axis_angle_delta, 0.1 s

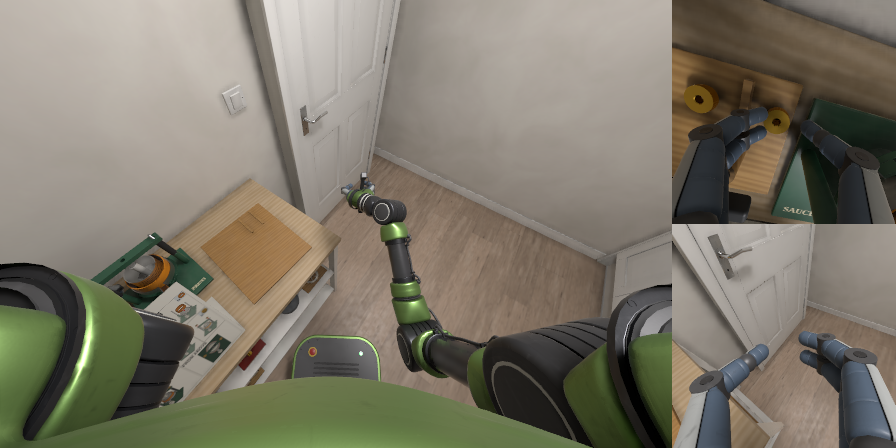R 660 -56 239, 87 3 -49, 5 -100 1, 33, tips 0 -26 145, 12 24 147, -12 25 146. L 254 800 38, 2 7 -100, 91 -41 0, 36, tips 0 27 146, 12 -26 146, -12 -27 147. Base. Head 2 58. Camera 102 5 869, 53 2 -85, 3 -100 0

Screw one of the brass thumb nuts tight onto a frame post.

right position: 0.0 0.0 0.0; gripper: 3.3; thumb: 0.0 0.0 0.0; index: 0.0 0.1 0.0; middle: 0.0 0.0 0.0
left position: -0.4 0.2 -0.4; rotation: -0.52 -0.86 -0.01 0.1; gripper: 3.6; thumb: 0.0 0.0 0.0; index: 0.0 0.0 0.0; middle: 0.0 0.0 0.0
base: 0.0 0.0 0.0
